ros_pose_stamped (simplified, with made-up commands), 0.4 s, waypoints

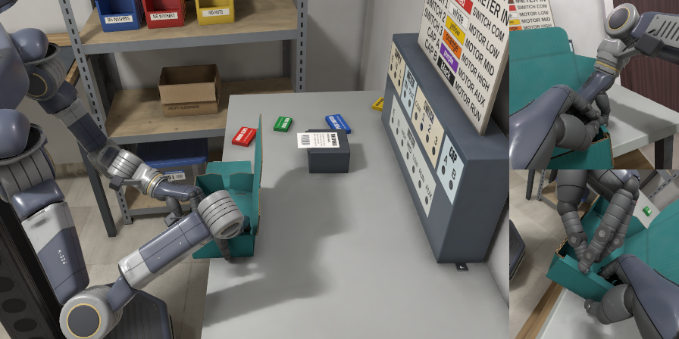R 438 -259 817, -1 -6 -100, 29 95 -6, 8, tips 14 35 124, 21 56 124, 4 60 125, -12 59 121, -27 62 109. L 383 -233 876, 22 -66 -71, -83 25 -49, 0, tips 15 -51 118, 22 -55 127, 4 -50 125, -12 -51 122, -27 -53 109. Base. Camera 340 -991 1614, 18 77 -61, 96 -26 -4
right_pose: {position: {x: 0.4385, y: -0.2588, z: 0.8172}, orientation: {x: -0.147, y: -0.989, z: 0.029, w: 0.000}}
right_gripper: {position: 0.0077}
right_thumb: {thumb_x: 0.0136, thumb_y: 0.0354, thumb_z: 0.1240}
right_index: {index_x: 0.0209, index_y: 0.0564, index_z: 0.1243}
right_middle: {middle_x: 0.0042, middle_y: 0.0598, middle_z: 0.1245}
right_ring: {ring_x: -0.0123, ring_y: 0.0589, ring_z: 0.1213}
right_little: {little_x: -0.0270, little_y: 0.0621, little_z: 0.1088}
left_pose: {position: {x: 0.3826, y: -0.2329, z: 0.8762}, orientation: {x: 0.489, y: -0.786, z: 0.368, w: 0.088}}
left_gripper: {position: 0.0000}
left_thumb: {thumb_x: 0.0153, thumb_y: -0.0510, thumb_z: 0.1183}
left_index: {index_x: 0.0223, index_y: -0.0548, index_z: 0.1269}
left_middle: {middle_x: 0.0043, middle_y: -0.0495, middle_z: 0.1250}
left_ring: {ring_x: -0.0122, ring_y: -0.0508, ring_z: 0.1217}
left_little: {little_x: -0.0270, little_y: -0.0530, little_z: 0.1090}
base: {forward: 0.0000, left: 0.0000, turn_left: 0.000}

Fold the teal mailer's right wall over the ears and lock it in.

right_pose: {position: {x: 0.4421, y: -0.2625, z: 0.8535}, orientation: {x: -0.147, y: -0.989, z: 0.004, w: -0.002}}
right_gripper: {position: 0.0206}
right_thumb: {thumb_x: 0.0145, thumb_y: 0.0287, thumb_z: 0.1239}
right_index: {index_x: 0.0210, index_y: 0.0657, index_z: 0.1248}
right_middle: {middle_x: 0.0042, middle_y: 0.0653, middle_z: 0.1246}
right_ring: {ring_x: -0.0123, ring_y: 0.0664, ring_z: 0.1213}
right_little: {little_x: -0.0269, little_y: 0.0678, little_z: 0.1088}
left_pose: {position: {x: 0.3896, y: -0.2335, z: 0.8465}, orientation: {x: 0.506, y: -0.790, z: 0.337, w: 0.086}}
left_thumb: {thumb_x: 0.0187, thumb_y: -0.0658, thumb_z: 0.1097}
left_index: {index_x: 0.0192, index_y: -0.0317, index_z: 0.1164}
left_middle: {middle_x: 0.0049, middle_y: -0.0412, middle_z: 0.1205}
left_ring: {ring_x: -0.0122, ring_y: -0.0516, ring_z: 0.1217}
left_little: {little_x: -0.0270, little_y: -0.0536, little_z: 0.1090}
base: {forward: 0.0000, left: -0.0001, turn_left: 0.000}
